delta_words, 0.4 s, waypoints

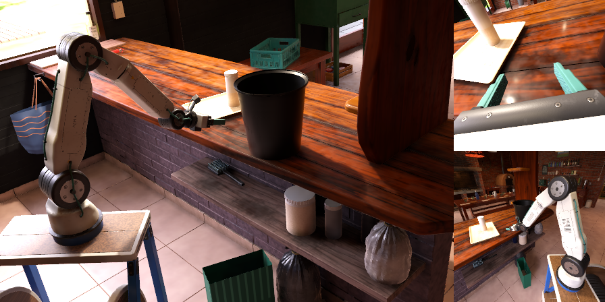R -132 760 1748, 64 38 67, 73 -1 -68, 86. Camera 1249, -5 46 89, 99 10 0

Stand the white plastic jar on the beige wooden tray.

R left 2 down 70 near 130 tipnear 3 cw 4 tipleft 3
